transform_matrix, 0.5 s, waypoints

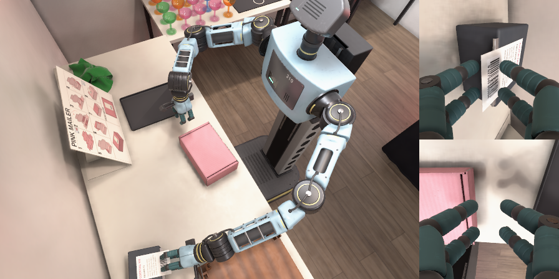R 482 -125 970, 0 0 -100, 12 -99 0, 24, tips 19 -20 131, 19 20 131, -19 20 131, -19 -20 131. L 746 366 899, 79 -20 -58, 56 -14 82, 22, tips 19 19 131, 19 -19 131, -19 -19 131, -19 19 131. Base. Camera 664 482 1886, -23 -44 -87, -90 43 2
right matrix: 0.993 0.117 0.002 0.482 0.117 -0.993 -0.001 -0.125 0.002 0.001 -1.000 0.970; gripper: 0.024; thumb: 0.019 -0.020 0.131; index: 0.019 0.020 0.131; middle: -0.019 0.020 0.131; ring: -0.019 -0.020 0.131
left matrix: 0.240 0.559 0.794 0.746 0.971 -0.137 -0.197 0.366 -0.001 0.818 -0.575 0.899; gripper: 0.022; thumb: 0.019 0.019 0.131; index: 0.019 -0.019 0.131; middle: -0.019 -0.019 0.131; ring: -0.019 0.019 0.131
base: 0.000 0.000 0.000

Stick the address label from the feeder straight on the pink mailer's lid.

right matrix: 0.993 0.117 0.002 0.482 0.117 -0.993 0.000 -0.125 0.002 0.000 -1.000 0.970; middle: -0.019 0.020 0.132
left matrix: 0.238 0.557 0.796 0.747 0.971 -0.136 -0.195 0.366 -0.001 0.819 -0.574 0.899; gripper: 0.010; thumb: 0.019 0.013 0.131; index: 0.019 -0.014 0.131; middle: -0.019 -0.014 0.131; ring: -0.019 0.015 0.131
